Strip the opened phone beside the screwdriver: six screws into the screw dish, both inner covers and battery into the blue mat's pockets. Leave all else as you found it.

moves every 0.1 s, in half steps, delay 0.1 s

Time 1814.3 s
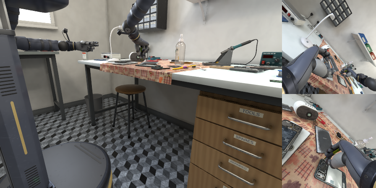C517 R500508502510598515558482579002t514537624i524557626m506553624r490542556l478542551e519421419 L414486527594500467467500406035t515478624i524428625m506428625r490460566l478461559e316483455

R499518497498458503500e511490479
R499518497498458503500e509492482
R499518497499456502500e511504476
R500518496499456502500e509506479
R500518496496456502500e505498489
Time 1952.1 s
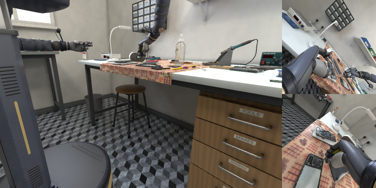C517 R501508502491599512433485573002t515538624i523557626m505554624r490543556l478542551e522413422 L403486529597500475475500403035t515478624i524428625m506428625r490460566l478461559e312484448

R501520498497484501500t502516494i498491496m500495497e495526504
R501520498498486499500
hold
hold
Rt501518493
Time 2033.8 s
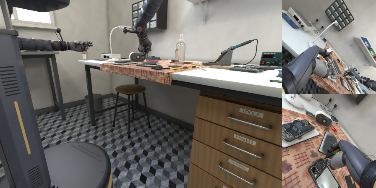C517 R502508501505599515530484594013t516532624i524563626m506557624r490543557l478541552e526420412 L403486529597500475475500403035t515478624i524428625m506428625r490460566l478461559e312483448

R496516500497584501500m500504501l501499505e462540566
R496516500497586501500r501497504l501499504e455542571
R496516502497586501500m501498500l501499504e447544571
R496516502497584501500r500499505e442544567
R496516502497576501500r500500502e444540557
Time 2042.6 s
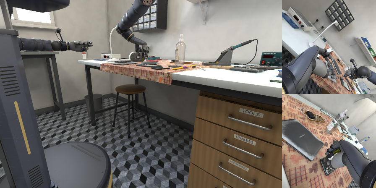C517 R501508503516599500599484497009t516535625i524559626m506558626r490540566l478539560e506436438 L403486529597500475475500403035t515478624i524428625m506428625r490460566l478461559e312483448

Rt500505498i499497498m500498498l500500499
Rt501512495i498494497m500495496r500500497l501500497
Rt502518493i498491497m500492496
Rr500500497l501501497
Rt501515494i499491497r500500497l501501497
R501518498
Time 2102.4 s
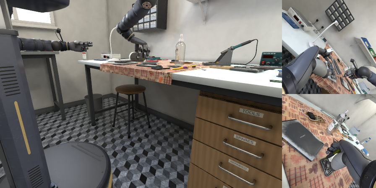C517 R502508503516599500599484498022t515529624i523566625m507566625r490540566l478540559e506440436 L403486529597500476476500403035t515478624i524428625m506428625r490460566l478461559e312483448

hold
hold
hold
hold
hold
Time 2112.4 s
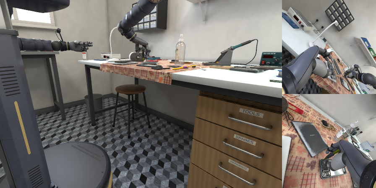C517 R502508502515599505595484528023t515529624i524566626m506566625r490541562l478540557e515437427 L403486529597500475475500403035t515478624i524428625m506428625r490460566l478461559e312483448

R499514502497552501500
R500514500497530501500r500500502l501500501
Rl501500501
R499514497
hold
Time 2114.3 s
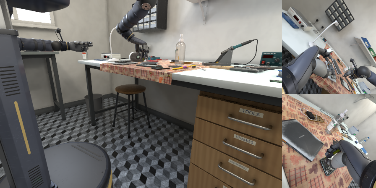C517 R502508503516599500599484497005t515537623i524558625m506556624r490540565l478540558e506441436 L403486529597500475475500403035t515478624i524428625m506428625r490460566l478461559e312483448

R502518497499498502500t502516494r500500497l501501498
R502518497499492502500i498491497m499493497l501500498
R502518497499486502500r500500497l500500498
R502518497499482502500t501516494l500500498
R502518497499480502500
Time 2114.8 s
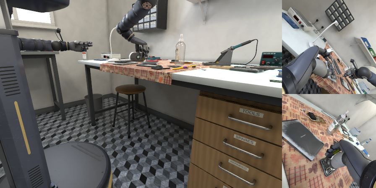C517 R502508503516599501599484503003t515538623i523557625m506554624r490540561l479540554e507441435 L403486529597500475475500403035t515478624i524428625m506428625r490460566l478461559e312483448

R502518494497476501500i498490496m500496498r500501497l500501498
R502518494497470501500e520490480
R503518495497466501500e522488476
R503518495499464502500e525488473
R504518493499462502500t501517494r500501499l500501499
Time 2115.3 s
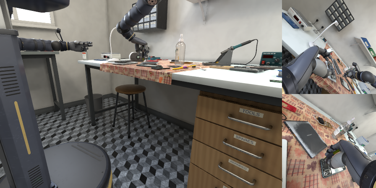C517 R502508502516599505595484527003t515538623i523557625m505553624r490541557l478541552e512438430 L403486529597500475475500403035t515478624i524428625m506428625r490460566l478461559e312483448

R504518493497460501500
R503518495497460501500
R504518493497460501500i498489496m500496499r500502499
R504518493497460501500
R506518494497460501500e519488467
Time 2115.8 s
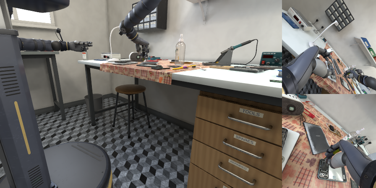C517 R502508502513599510578484560002t515538624i523557625m505553624r490542556l478542551e519434421 L403486529597500475475500403035t515478624i524428625m506428625r490460566l478461559e312483448

R505520496497460501500e518484469
R505520496497460501500e517484470
R506518494497460501500e515490469
R506520494499460502500e513488473
R505520496499460502500
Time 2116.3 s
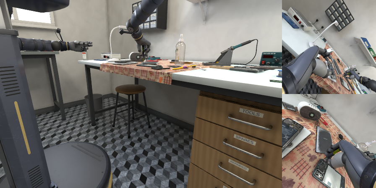C517 R502508502509599514551484585002t515538624i524557625m505553624r490543556l478542551e524429413 L403486529597500475475500403035t515478624i524428625m506428625r490460566l478461559e312483448

R505518496497460501500
R505518496497462501500t500516494m501498499
R507518497497466501500
R505518496497470501500
R504518498498474499500
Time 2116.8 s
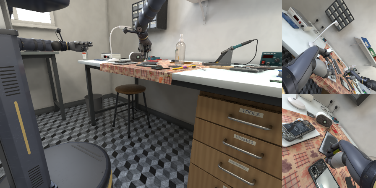C517 R503508502503599516518484597002t515538624i524557625m506554624r490543556l478542551e527423408 L403486529597500475475500403035t515478624i524428625m506428625r490460566l478461559e312483448

R504520498498476499500
R504520498497480501500
R504518498497486501500
R504518498497490501500
hold
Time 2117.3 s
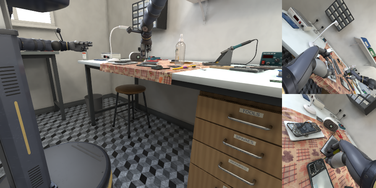C517 R503508502500599516498484599002t515538624i524557625m506554624r490543556l478542551e527419409 L403486529597500475475500403035t515478624i524428625m506428625r490460566l478461559e312483448

hold
hold
R501516498t500507497i499495498m500498499
R501514498498504499500t500499500i500499500m500499500
R501514498498520499500t500499500i500502500m500502500
R499514497499540502500t500498500i500503500m500503500e498538492
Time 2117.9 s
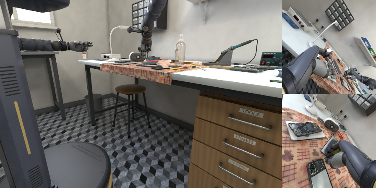C517 R503508502500599516497484599004t514537624i524558625m506554624r490543556l478542551e527418409 L403486529597500475475500403035t515478624i524428625m506428625r490460566l478461559e312483448

R497516498499560502500t500497500i500504500m500505500e491548506
R496516500498576499500t500492500i500507499m500510500r500499502l500499501e484550525
R496514500498584499500i499505500m500510501r500496503l501497503e475550543
R496514500497586501500m500507501r500499505l500499504e465550558
R494514501497586501500t501498501m500502501r500499504l500499503e458544568
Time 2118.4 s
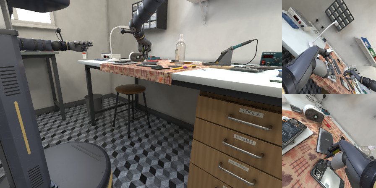C517 R503508502508599514552484584019t514530624i524565625m506564625r490542557l478541552e524429412 L403486529597500475475500403035t515478624i524428625m506428625r490460566l478461559e312483448

R496514502498584499500r499501505l500501504e451540573
R496514502498584499500r500499505l501499504e445540571
R496514502497582501500l501499504e440538568
R496514502497570501500r500500502e445532555
R499514502497552501500r500500501e457522541
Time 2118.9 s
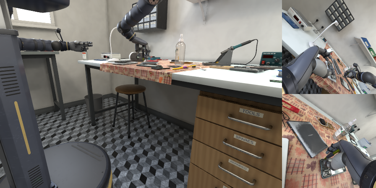C517 R502508503515599504596484522023t515528625i523566625m506566626r490540565l479539558e512439431 L403486529597500476476500403035t515478624i524428625m506428625r490460566l478461559e312483448

R500514500497528501500e474516521
hold
R499514497499502502500
hold
hold
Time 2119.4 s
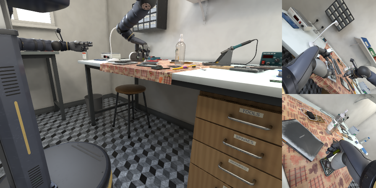C517 R502508503516599500599484498023t515528625i523566625m506566626r490540566l479539559e506441436 L403486529597500475475500403035t515478624i524428625m506428625r490460566l478461559e312483448

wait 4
Rt500505500i500496500m500495500
R499514497t500506500i500495500m500494500
Rt500506500i500495500m500494500
Rt500506500i500494500m500494500
Rt500505500i500495500
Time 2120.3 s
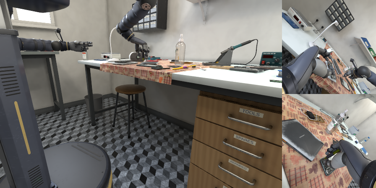C517 R502508503516599500599484497013t515533625i523561626m506560626r490540566l479539559e506441436 L403486529597500475475500403035t515478624i524428625m506428625r490460566l478461559e312483448

Rt500503499i500498499m500498499
Rt501510496i499496498m500496497r500500498l500500499
Rt501516494i499493497m500493496r500500497l501500497
Rt502517493i499492497m499493496
R501516498t502518493i498491497m499493497r500500497l501501497
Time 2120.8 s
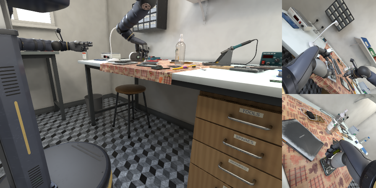C517 R502508503516599500599484497005t515538624i524558625m506556625r490540564l479539557e506441436 L403486529597500475475500403035t515478624i524428625m506428625r490460566l478461559e312483448

R503518499t502518493i498491497m499492497r500500497l501500497
R504518498500496500500i498490497m500495498
R502518497500490500500r500500497l500500498
R502518497497484501500l500500498
R502518497497480501500
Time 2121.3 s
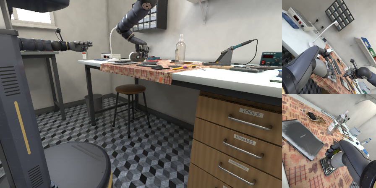C517 R502508503516599501599484502003t515538624i524557625m506554624r490540560l479539554e507441435 L403486529597500475475500403035t515478624i524428625m506428625r490460566l478461559e312483448

R503518495499476502500r500501498l500501498
R503518495499472502500
R503518495499470502500
R503518495497466501500m500497499r499501499l500501499e522488476
R503518495497462501500e525484473
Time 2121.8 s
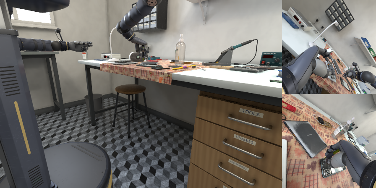C517 R502508502515599505595484527002t515538624i524557625m506553624r491541557l479540552e512439430 L403486529597500475475500403035t515478624i524428625m506428625r490460566l478461559e312483448

R503518495499460502500e525488469
R505518496499460502500t502517493r500502499l500501500e524490466
R505518496497460501500e522490466
R503520495497460501500e521488468
R503520495499460502500
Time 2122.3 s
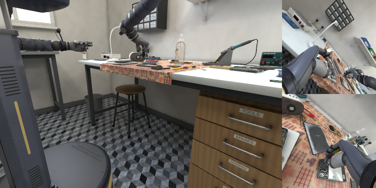C517 R502508502513599510578484560002t515538624i524557625m506554624r490543556l478542551e519434422 L403486529597500475475500403035t515478624i524428625m506428625r490460566l478461559e312483448

R505518496499460502500
R505518496497460501500
R505520496497460501500
R505520496497460501500
R505518496499460502500e511482479
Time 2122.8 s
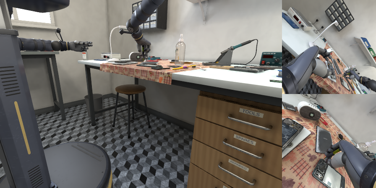C517 R502508502509599514551484585002t515538624i524557625m506554624r490543556l478542551e524430413 L403486529597500475475500403035t515478624i524428625m506428625r490460566l478461559e312483448

R505518496499460502500e510482480
R505518496498460499500e507488485
R504518498498464499500
R506518499497468501500
R504518498499470502500
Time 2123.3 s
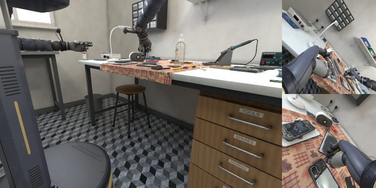C517 R503508502504599516518484597002t515538624i524557625m506554624r490543556l478542551e527424408 L403486529597500475475500403035t515478624i524428625m506428625r490460566l478461559e312483448

R504520498499474502500i498490496m500498499
R504518498497480501500
R504518498497484501500
R504518498497486501500
hold
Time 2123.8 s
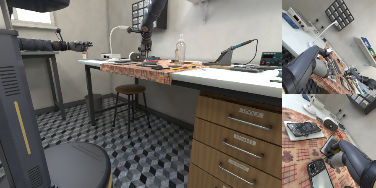C517 R503508502500599516498484599002t515538624i524557625m506554624r490543556l478542551e527419408 L403486529597500475475500403035t515478624i524428625m506428625r490460566l478461559e312483448

hold
Rt502518493i497489495
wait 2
R503516499t501509497i499494498m500498499
R503514499498504499500t501500500i501500500m500499500
R500514500498520499500t500499500i500501500m500502500
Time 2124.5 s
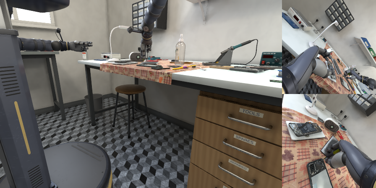C517 R503508502500599516496484599003t515538624i524558625m506554624r490543556l478542551e527418409 L403486529597500475475500403035t515478624i524428625m506428625r490460566l478461559e312483448

R498514499498540499500t500498500i500503500m500503500
R497516498499560502500t500497499i500504500m500505500e492550502
R497516498499576502500t500493500i500507500m500509501r500499502l500499501e484546525
R496514500498584499500m500508501r500500504l500500503
R497514501498586499500r500499504l500499504
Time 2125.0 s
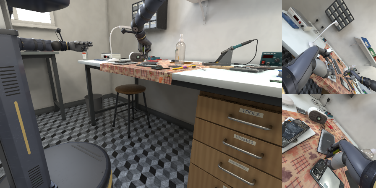C517 R503508502507599514545484588016t515532624i525564625m506562625r490542557l478541551e526427410 L403486529597500475475500403035t515478624i524428625m506428625r490460566l478461559e312483448

R496516502497586501500i499501500r500498506l501497504e458542568
R496514500497586501500t500499500m501501500r500498505l501498505e450540575
R496514502498584499500r500499504e443542573
R496514502498582499500e440540568
R496514502497570501500r500500502l500500502e445532555
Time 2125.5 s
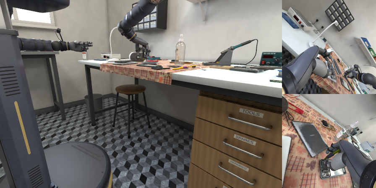C517 R502508503515599505594484529022t515529624i524566625m506565625r490541564l479539558e515438427 L403486529597500475475500403035t515478624i524428625m506428625r490460566l478461559e312483448

R497514501497552501500e455524540
R500514500497528501500
hold
hold
hold
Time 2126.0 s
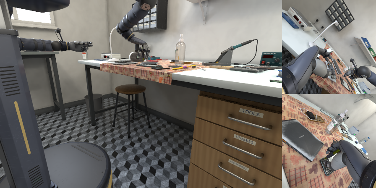C517 R502508503516599500599484498022t515528624i524566625m507565625r490541566l478539560e506442436 L403486529597500475475500403035t515478624i524428625m506428625r490460566l478461559e312483448

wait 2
R499514497
Rt500503500i500497500m500496500
Rt500504500i500496500m500495500
Ri500496500m500495500
Rt500503500i500496500m500495500
Rt500503500i500496500m500495500
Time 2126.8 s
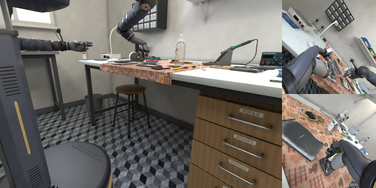C517 R502508503516599500599484498015t515532624i524563625m507561625r490541566l478539560e506442436 L403486529597500475475500403035t515478624i524428625m506428625r490460566l478461559e312483448

Rt500503500i500496500
Rt500503500i500495500
Rt500503501i500501500m500500499
Rt500502499i500498499m500497499
Rt501509497i499495498m499494498r500500498l501500498
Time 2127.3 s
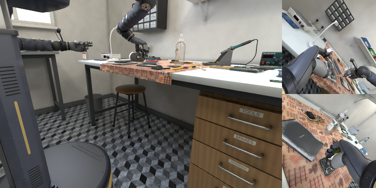C517 R502508503516599500599484498008t515535625i524559626m507557625r490541566l478539560e506442436 L403486529597500475475500403035t515478624i524428625m506428625r490460566l478461559e312483448

Rt502516493i498490497m499490496r500500497l501500497
Rt502517493i498490496
Rt501517493i498490496m500492496r500500497l501500497
R501516498i498490496r500500497
R503518499m500494497l500500498
R503518499499496502500m499494497r500500497l500500498
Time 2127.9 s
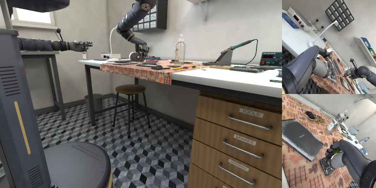C517 R502508503516599499599484498003t515538623i524557625m506553624r490540562l479539556e506442436 L403486529597500475475500403035t515478624i524428625m506428625r490460566l478461559e312483448

R501518498499490502500
R502518497499484502500r500501497l500501498
R502518497499480502500
R503518495499476502500
R503518495499474502500r499501498l500501499
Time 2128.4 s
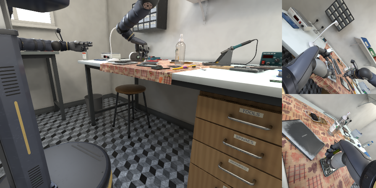C517 R502508503516599501598484508002t515538623i524557625m506553624r490541558l479540553e508441433 L403486529597500475475500403035t515478624i524428625m506428625r490460566l478461559e312483448

R503518495499470502500
R503518495497464501500e523488475
R503518495497462501500r500501499l500501499e525486473
R503518495499460502500e524488470
R503518495499460502500
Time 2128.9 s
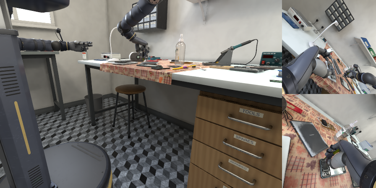C517 R502508502515599506591484537002t515538623i524557625m506553624r490542556l478541552e515438427 L403486529597500475475500403035t515478624i524428625m506428625r490460566l478461559e312483448

R503518495497460501500
R503518495497460501500
R503520495497460501500
R503520495499460502500e518488469
R503518495499460502500e517484470
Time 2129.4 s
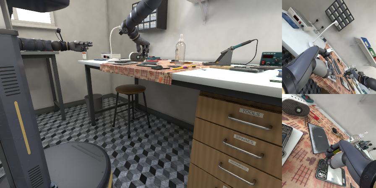C517 R502508502512599511571484568002t515538623i524557625m506553624r490543556l478542551e521433418 L403486529597500475475500403035t515478624i524428625m506428625r490460566l478461559e312483448

R505518496497460501500e516484472
R505520496497460501500
R505518496497460501500i498489496m500496498r500501500
R505518496499460502500
R505518496499460502500
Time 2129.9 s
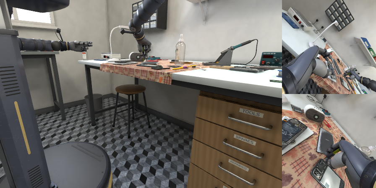C517 R502508502507599514541484590002t515538623i524557625m506553624r490543556l478542551e525428410 L403486529597500475475500403035t515478624i524428625m506428625r490460566l478461559e312483448

R505518496497464501500
R505518496497468501500e504482498
R504518498498470499500e501482506
R504520498498474499500
R504518498497480501500
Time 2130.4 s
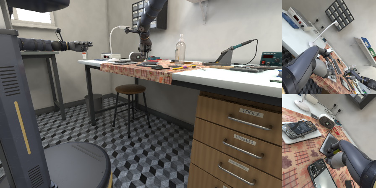C517 R503508502502599516510484598002t515538623i524557625m506553624r490543556l478542551e527422407 L403486529597500475475500403035t515478624i524428625m506428625r490460566l478461559e312483448

R504518498497484501500
R504518498497486501500
hold
hold
hold
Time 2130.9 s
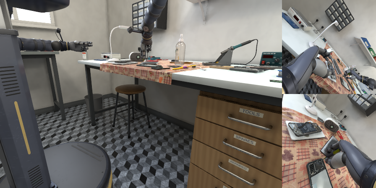C517 R503508502500599516496484599002t515538623i524557625m506553624r490543556l478542551e527418409 L403486529597500475475500403035t515478624i524428625m506428625r490460566l478461559e312483448

R502516497
R501514498
R501512498
R501510498
R501508498
R500506500
hold
R501506498
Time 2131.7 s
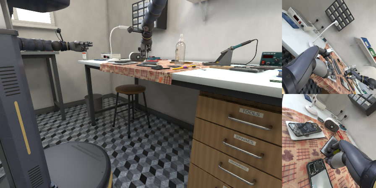C517 R503508502500599515496485599002t515538623i524557625m506553624r490543556l478542551e527418409 L403486529597500475475500403035t515478624i524428625m506428625r490460566l478461559e312483448

R501506498500500500500
hold
hold
Rt501517494i497488496
hold
hold
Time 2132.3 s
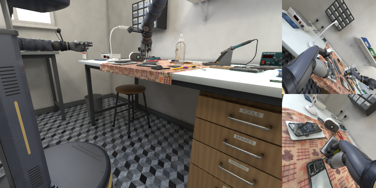C517 R503508502500599516496484599002t515538623i524557625m506553624r490543556l478542551e527418409 L403486529597500475475500403035t515478624i524428625m506428625r490460566l478461559e312483448

hold
Rt501515494i497489496m500496499
Rt501513495i497491496m500497499
R500504500t501512495
Rt501511496i498492497m500498499
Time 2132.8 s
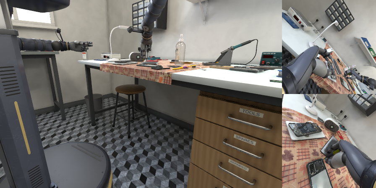C517 R503508502500599516496484599003t515538624i524557625m506554625r490543556l478542551e527418409 L403486529597500475475500403035t515478624i524428625m506428625r490460566l478461559e312483448

R501502498i498491497
R501500498t501515495i498489496m500496499
Rm500496498
R500500500t501515495m500495498
R500498500t501514495
R500496500t501512496i497490497m500496499
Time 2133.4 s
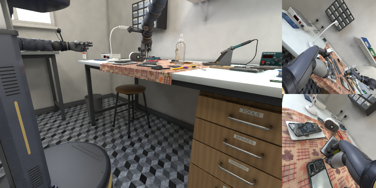C517 R503508502500599515496485599002t515538624i524557626m506554625r490543556l478542551e527417409 L403486529597500475475500403035t515478624i524428625m506428625r490460566l478461559e312483448

Rt501511497i497491497m500497499
R500496500t501509497i498492497
R500494500t500506498i499494498m501499499
R500492500t500503499i500496499r500499501l501499501
R500494500r500499502l501499502
